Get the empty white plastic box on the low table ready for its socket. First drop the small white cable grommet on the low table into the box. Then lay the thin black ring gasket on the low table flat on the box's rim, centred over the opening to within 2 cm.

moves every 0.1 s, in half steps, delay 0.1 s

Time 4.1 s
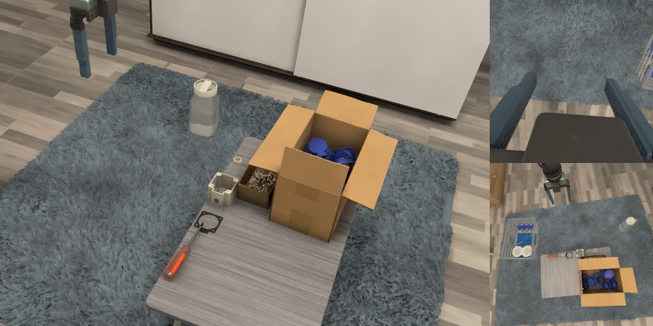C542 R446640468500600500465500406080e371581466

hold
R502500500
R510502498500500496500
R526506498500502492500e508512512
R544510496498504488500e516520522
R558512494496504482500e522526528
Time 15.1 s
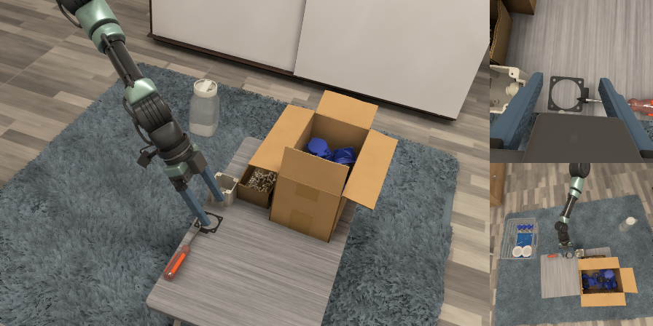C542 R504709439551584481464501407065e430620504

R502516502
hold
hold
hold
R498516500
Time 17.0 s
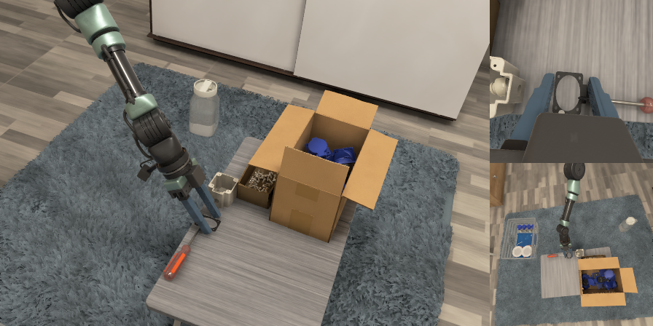C542 R504717440551584480464500407032e432618496

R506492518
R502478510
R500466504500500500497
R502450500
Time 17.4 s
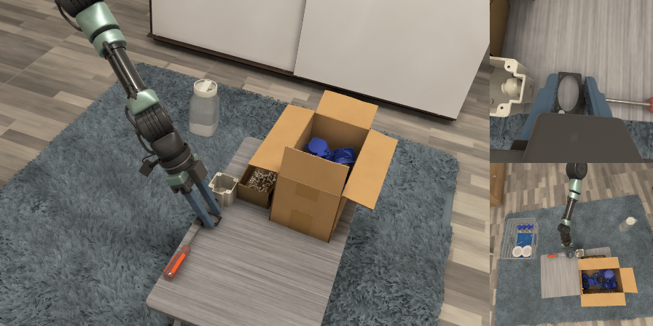C542 R505715442551584481464500407030e431619501

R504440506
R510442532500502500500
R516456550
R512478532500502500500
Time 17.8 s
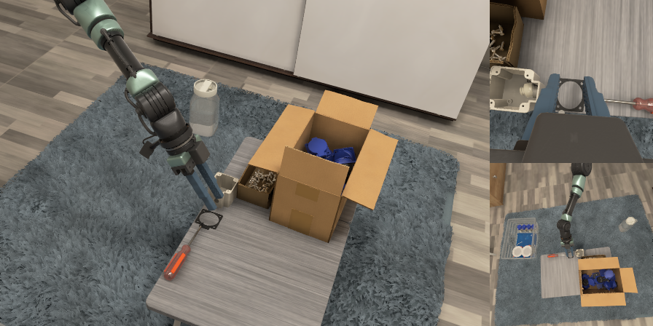C542 R506703445551584480464500407027e427622510

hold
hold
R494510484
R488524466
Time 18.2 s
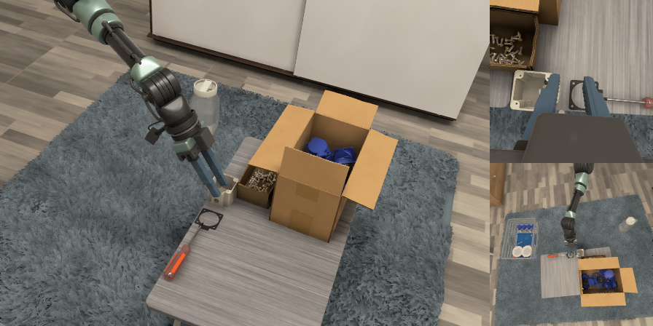C542 R507700449550584480463500407027e425623513

R484538452
R482546446
R486550456
R492548474
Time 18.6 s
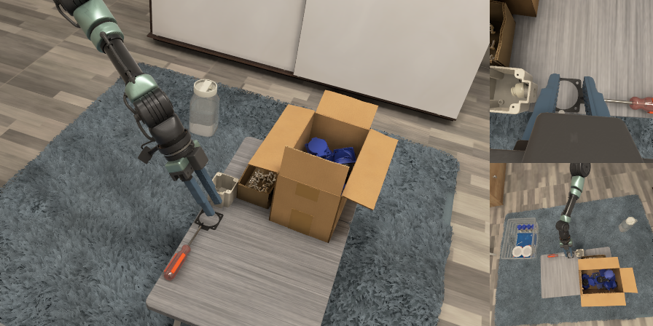C542 R504708439550584480463500407027e429621504

R496536490500498500500
R498524498
R500514500
R500508498
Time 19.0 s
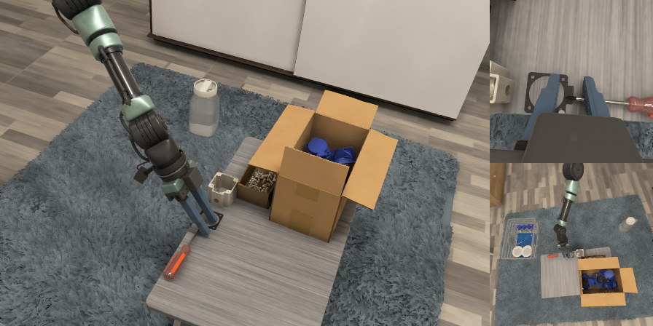C542 R503716436551584481464500407027e431618494

R500502494
R498500488
R498500484
R498500484
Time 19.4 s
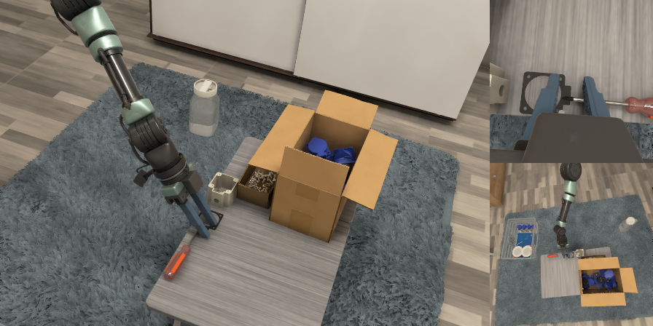C542 R503717435551584481464500407027e431616491

R498494492
R500486500
R500502502
hold
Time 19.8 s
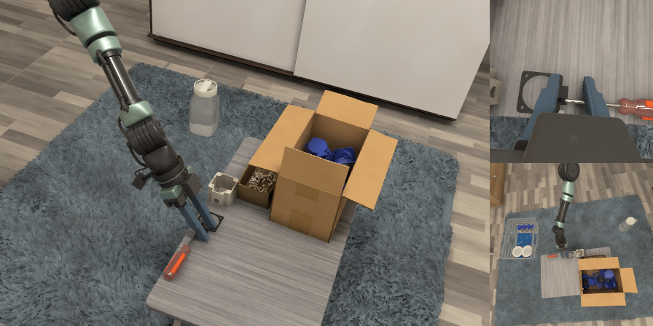C542 R503717433551584481464500407027e432616489

hold
hold
hold
R500492500
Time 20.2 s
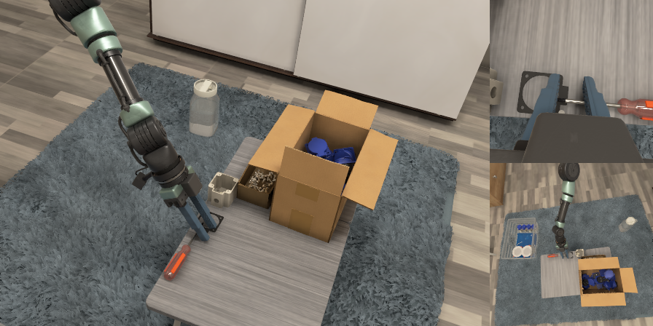C542 R503716433551584481464500407027e432616489

R502482504
R506480518500502500500
R508482532
R508488534500502500500
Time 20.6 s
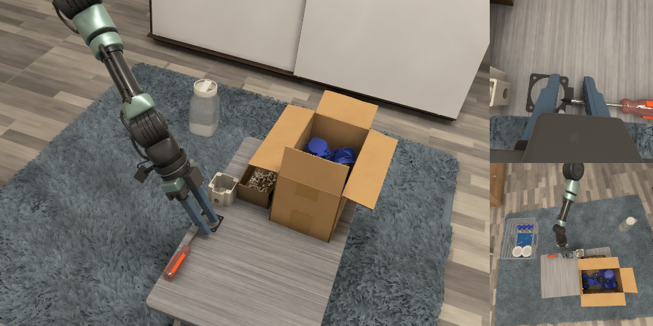C542 R504713436550584480463500407027e431618495

R508496526500502500500
R504500514
R502500504
hold
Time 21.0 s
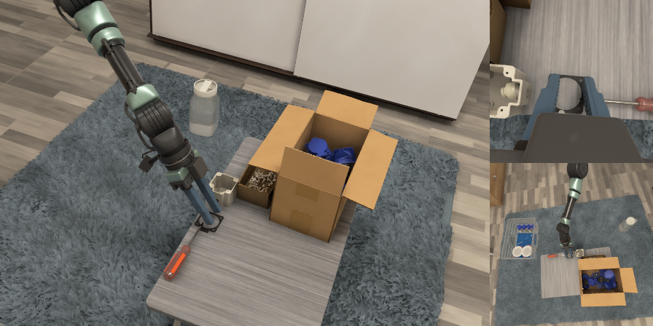C542 R505712440550584479462500407027e430620502

hold
R500508500500500498537
R500514500
R500516500
R502516500
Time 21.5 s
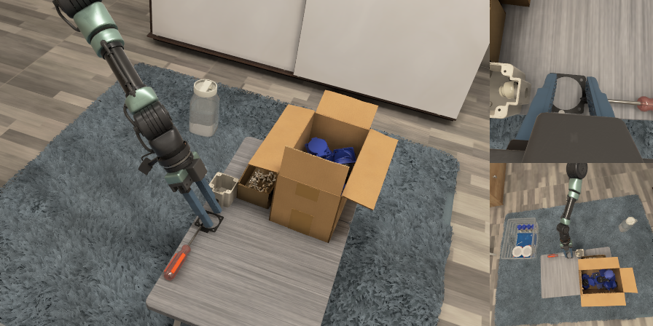C542 R505714440551584480462501408041e430620500

R500514500
R500510500
hold
R500504500
